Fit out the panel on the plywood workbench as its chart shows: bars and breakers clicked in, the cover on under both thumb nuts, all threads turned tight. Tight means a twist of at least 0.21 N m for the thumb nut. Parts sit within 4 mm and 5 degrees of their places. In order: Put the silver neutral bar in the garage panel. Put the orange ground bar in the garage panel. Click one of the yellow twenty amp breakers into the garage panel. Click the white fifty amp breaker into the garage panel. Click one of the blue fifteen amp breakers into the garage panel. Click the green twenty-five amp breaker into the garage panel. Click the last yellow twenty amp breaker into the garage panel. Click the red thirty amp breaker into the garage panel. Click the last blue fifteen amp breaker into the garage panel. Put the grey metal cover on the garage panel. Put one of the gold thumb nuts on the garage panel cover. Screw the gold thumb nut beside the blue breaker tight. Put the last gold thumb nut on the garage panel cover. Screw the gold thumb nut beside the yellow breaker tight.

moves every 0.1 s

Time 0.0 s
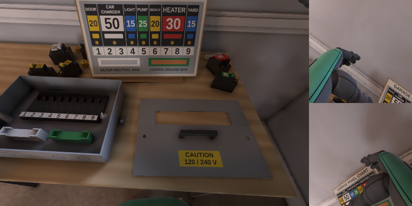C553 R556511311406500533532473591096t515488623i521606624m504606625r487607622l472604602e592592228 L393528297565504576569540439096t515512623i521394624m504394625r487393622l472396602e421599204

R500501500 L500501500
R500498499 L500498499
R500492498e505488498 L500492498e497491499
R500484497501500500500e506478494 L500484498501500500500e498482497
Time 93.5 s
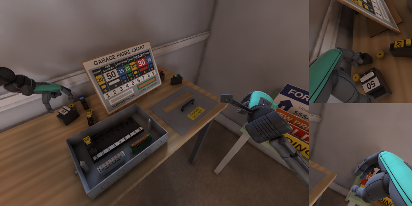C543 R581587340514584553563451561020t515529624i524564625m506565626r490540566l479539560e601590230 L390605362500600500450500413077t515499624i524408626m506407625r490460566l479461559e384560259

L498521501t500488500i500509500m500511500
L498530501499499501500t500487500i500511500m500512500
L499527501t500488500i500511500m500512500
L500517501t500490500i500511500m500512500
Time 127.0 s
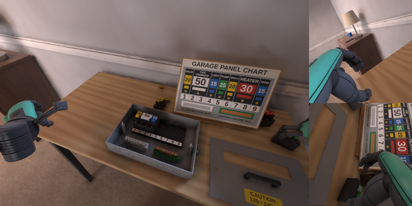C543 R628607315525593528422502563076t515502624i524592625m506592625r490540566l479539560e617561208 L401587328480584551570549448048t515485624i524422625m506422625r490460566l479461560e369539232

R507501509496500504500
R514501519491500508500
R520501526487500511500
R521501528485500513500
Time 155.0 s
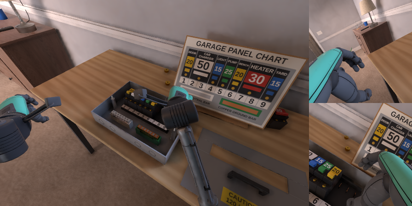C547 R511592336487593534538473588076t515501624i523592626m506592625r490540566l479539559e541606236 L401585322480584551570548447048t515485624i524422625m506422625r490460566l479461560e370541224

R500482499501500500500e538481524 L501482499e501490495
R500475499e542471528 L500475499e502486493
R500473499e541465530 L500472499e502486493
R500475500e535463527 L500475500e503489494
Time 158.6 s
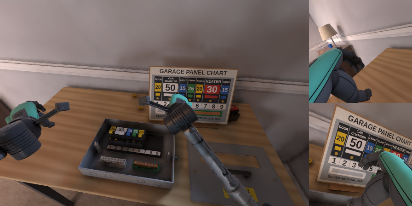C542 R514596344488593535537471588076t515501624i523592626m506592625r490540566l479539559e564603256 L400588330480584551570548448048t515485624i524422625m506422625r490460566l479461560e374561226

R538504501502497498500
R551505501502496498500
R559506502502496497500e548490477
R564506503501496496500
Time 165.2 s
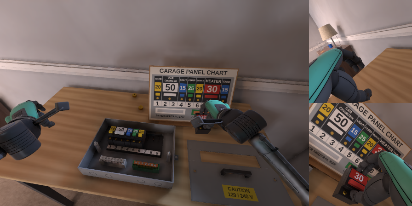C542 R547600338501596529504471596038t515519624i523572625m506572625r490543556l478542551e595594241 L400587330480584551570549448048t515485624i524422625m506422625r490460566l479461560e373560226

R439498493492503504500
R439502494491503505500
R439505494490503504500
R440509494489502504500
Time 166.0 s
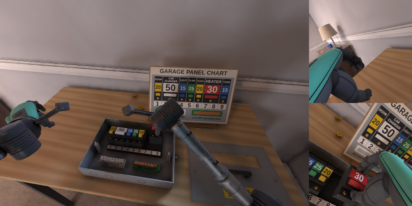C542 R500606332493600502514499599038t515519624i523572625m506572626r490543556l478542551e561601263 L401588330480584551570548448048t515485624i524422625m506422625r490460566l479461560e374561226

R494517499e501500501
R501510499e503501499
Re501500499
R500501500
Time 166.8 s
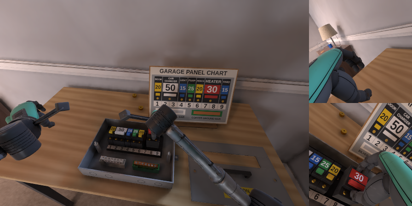C542 R498611332493600501514500599038t515519624i523571625m506572625r490543556l478542551e561601262 L400588330480584551570548448048t515485624i524422625m506422625r490460566l479461560e373561226

R491505501501502498500e497495511
R489506502t503531491i499484496m500485495e497494512
R491505502500501499500t503530492i499485496m500486495e496495509
R495505501t503529492e498497505
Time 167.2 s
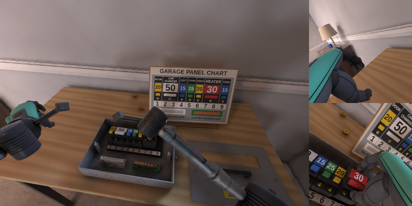C542 R494613333495600501516499599038t515519624i524571626m507572625r490543556l478542551e561599266 L400588330480584551570548448048t515485624i524422625m506422625r490460566l479461560e374561225

R499505499i498486496
R500506499t503528492m499487495
R500506500t503528493
R500507500t503529492m499486495
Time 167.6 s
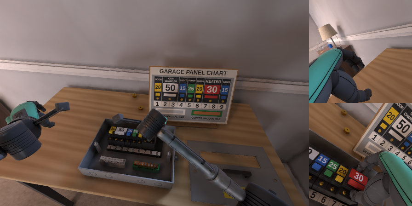C542 R494616333496600501516499599038t516518624i523572625m506572625r490543556l478542551e561599266 L400588330480584551570548448048t515485624i524422625m506422625r490460566l479461560e373561226

R500507500t503531491i499484496
R500508500
R500511500
R500514500
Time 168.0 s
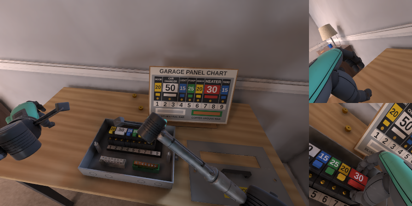C542 R494619333495600502516499599038t515518624i524571625m506571625r490543556l478542551e561600265 L400588330480584551570548448048t515485624i524422625m506422625r490460566l479461560e373561226

R500516500
R500520500
R501523500t503532491m499485495
Rt503534491i498484496
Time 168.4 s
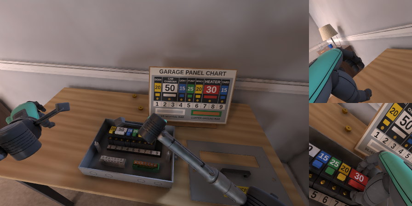C542 R493620334494600502516499599038t515518624i524571625m506571625r490543556l478542551e561600265 L400588330480584551570549448048t515485624i524422625m506422625r490460566l479461560e373561227

Rt503536489i498483495m500484494
Ri498482495m500483494
R500519499t504537488
R500512499t504538488m499483494
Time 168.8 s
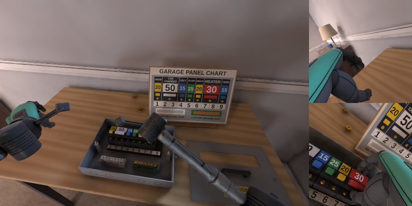C542 R494620334494600501516500599038t515518624i524571625m506571624r490543556l478542551e561600265 L400588330480584551570549448048t515485624i524422625m506422625r490460566l479461560e373561227

R500505499
R500499499
R500496499
Rt503536489m500483494
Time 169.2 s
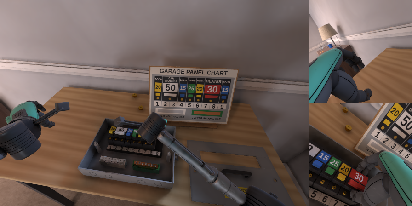C542 R494619332495600501516500599038t515518624i524571625m506571625r490543556l478542551e561600264 L400588330480584551570548448048t515485624i524422625m506422625r490460566l479461560e374561225

Rt503534490i498483495m500484494
R500497500501500500500t503531492i498484496m500485495
Rt502528493i498486496m499486495
R500498500t502522495i499489497m499489496
Rt501509499i500496499m500496499
Rt500500499i500501500m501500500
R500494499t500499500i500501500m500501500
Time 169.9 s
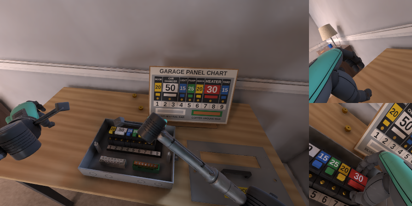C542 R494619333495600501516499599041t515517624i524572625m507572626r490543556l478542551e561600264 L400588330480584551570548448048t515485624i524422625m506422625r490460566l479461560e373561225

R500488499t500499500i500502500m500502500
R500478499t500499500i500502500m500502500e497494512
R503469501500499500500t500497500i500505500m500505500r500499501l500499501
R520470508501495501500t500493500i500509500m500510500r500500503
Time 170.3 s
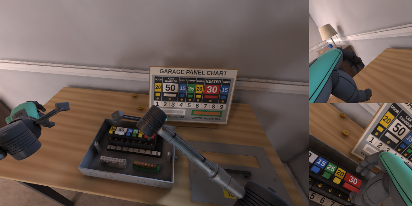C542 R494610333495600502516499599046t515515624i524575626m507576626r490543556l478542551e560598268 L400588330480584551570548448048t515485624i524422625m506422625r490460566l479461560e374561226

R539479515501490503500t500489500i500514500m500514500r500499504l501498505
R554490521501486505500t500486500i500516500m500516500r500497504l501499503
R560495523502485506500t500484500i500517500m500517500r500498505l501499506
R561498524503484505500t500487500i500513500m500513500r500500504
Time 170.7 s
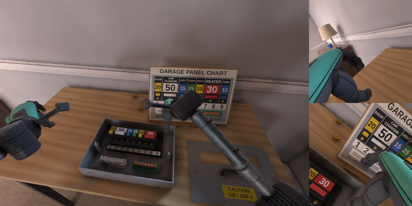C542 R512604340489599502499498600081t515499625i524595626m507595626r490540562l479540556e576596265 L400588330480584551570548448048t515485624i524422625m506422625r490460566l479461560e373561226

R561498523503484504500m500507499r500501503l500499504
R561498521502483503500r500500502
R562499519502483503500
R562499516502482501500r500499501
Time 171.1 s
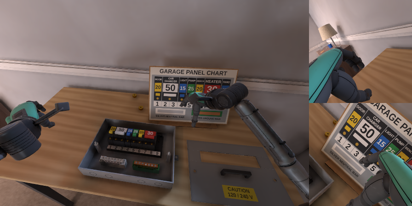C542 R537603349483599502476494597096t515491624i524602626m507602625r490540565l478539559e594589258 L400588330480584551570548448048t515485624i524422625m506422625r490460566l479461560e374561226

R563499514502482499500r500500501
R563499511502481497500
R563500509502480496500
R563500507502479495500
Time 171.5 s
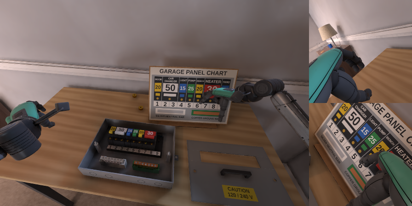C542 R562602354485599501452492587096t515491624i524602626m507602625r490540566l478539560e604581256 L400588330480584551570548448048t515485624i524422625m506422625r490460566l479461560e373561226

R563500505502479494500
R562499503502479493500
R560499502502480492500
R554500502502482493500
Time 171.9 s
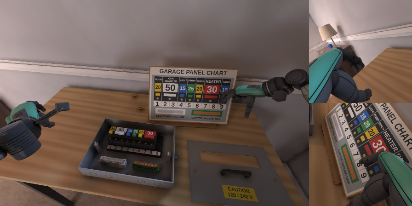C542 R587601356493600501428495570096t515491624i524602626m507602625r490540566l478539560e608573260 L400588330480584551570549448048t515485624i524422625m506422625r490460566l479461560e373561226

R545500502502485494500
R532501501501489496500
R520501500501493497500
R509501500500496498500
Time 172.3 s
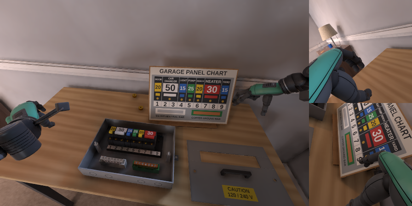C542 R601601356498600502418497557096t515491624i524602626m507602625r490540566l478539560e609569264 L400588330480584551570548448048t515485624i524422625m506422625r490460566l479461560e373561226

hold
R500501500
hold
hold
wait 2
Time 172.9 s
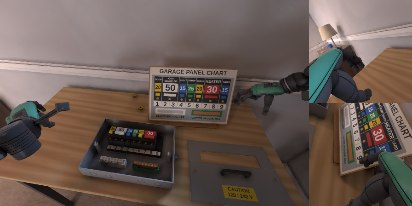C542 R602601356499600502417498556096t515491624i524602626m507602625r490540566l478539560e608568265 L400588330480584551570548448048t515485624i524422625m506422625r490460566l479461560e373561226

B500500501
R501501499500501500500 B500499502
R502501498 B499498504
R503501497500501500500 B498497506
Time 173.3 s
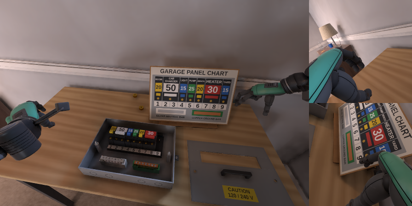C542 R603601356499600502417498556096t515491624i524602626m507602625r490540566l478539560e609568264 L400588330480584551570548448048t515485624i524422625m506422625r490460566l479461560e374561226

R504501496500502500500 B498496508
R505501494 B497495509
R505501494500502500500 B497495510
R506501494500502500500 B496494512
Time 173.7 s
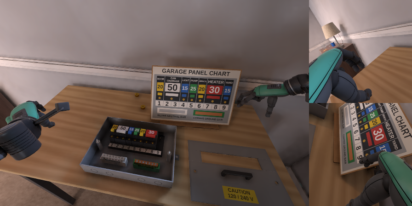C542 R604601354499600502419498559096t515491624i524602626m507602625r490540566l478539560e610568262 L400588330480584551570548448048t515485624i524422625m506422625r490460566l479461560e373561226

R506501493500503500500 B497493514
R506501492500503500500 B496492516
R507502490500504500500 B496492517
R508501490500504500500 B495491518
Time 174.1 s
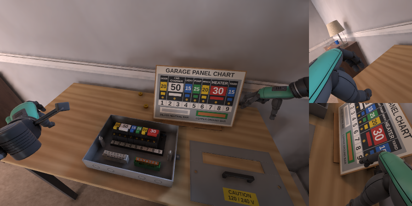C542 R607601350500600502422498562096t515491624i524602626m507602625r490540566l478539560e612568257 L400588330480584551570548448048t515485624i524422625m506422625r490460566l479461560e373561226

R508500489500504500500 B495491519
R508501489500504500500 B494490521
R509501488500504500500 B494489522
R509501487500504500500 B494488523
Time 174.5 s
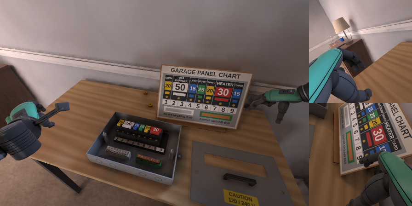C542 R610601346500600502425498566096t515491624i524602626m507602625r490540566l478539560e615568252 L401588330480584551570548448048t515485624i524422625m506422625r490460566l479461560e374561226

R510501486500505500500 B494488524
R510502486500505500500 B493488525
R508501486500505500500 B493488525
R508501485500505500500 B493488525
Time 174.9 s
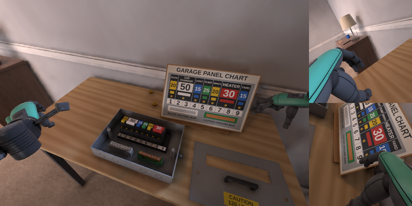C542 R614601340500600503430498572096t515491624i524602626m507602625r490540566l478539560e616568244 L400588330480584551570548448048t515485624i524422625m506422625r490460566l479461560e373561227

R508501485500505500500 B493487526
R509502485500505501500 B493487527
R509502485500505501500 B493487527
R509502484499505500500 B493487526
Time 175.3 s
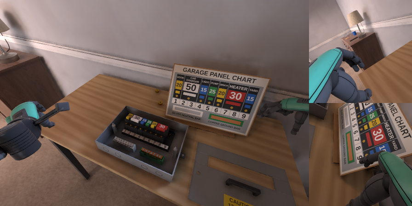C542 R618601334499600503436497577096t515491624i524602626m507602625r490540566l478539560e616570238 L400588330480584551570549448048t515485624i524422625m506422625r490460566l479461560e373561227

R507501484499505500500 B493487526
R507500483500505500500 B493487527
R507501484500506500500 B493487527
R506501484500505500500 B493487526
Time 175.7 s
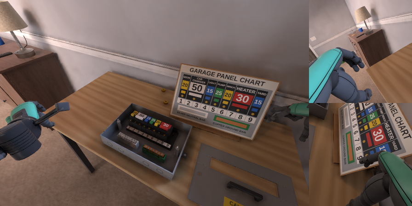C542 R621601328500600503442498581096t515491624i524602626m507602625r490540566l478539560e615573231 L400588330480584551570548448048t515485624i524422625m506422625r490460566l479461560e373561227

R506502484499505500500 B494487525
R506502485499505500500 B494488525
R505501486500505500500 B494488524
R505501486500505500500 B493489523
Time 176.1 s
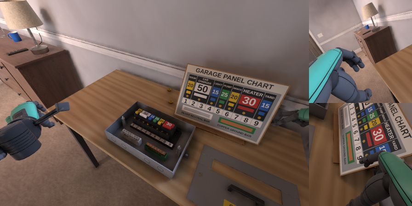C542 R623601321500600503448498585096t515491624i524602626m507602625r490540566l478539560e613576226 L400588330480584551570548448048t515485624i524422625m506422625r490460566l479461560e373561227

R504501485500504500500 B494489522
R504501486500504500500 B494490521
R504501487500504500500 B495490520
R504502489499504500500 B495490519
